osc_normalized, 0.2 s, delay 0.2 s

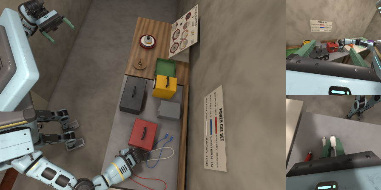R 408 -474 816, -56 9 -82, 15 99 0, 17. L 404 184 1291, 40 -91 -8, -92 -40 -6, 110. Base. Camera 459 -467 1912, 25 30 -92, 90 -43 11

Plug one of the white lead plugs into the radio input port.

[0.004, 0.014, 0.120, -0.004, 0.004, -0.108, 1.00, 0.000, 0.000, 0.000, 0.000, 0.000, 0.000, -1.00, 0.000, 0.000, 0.000]
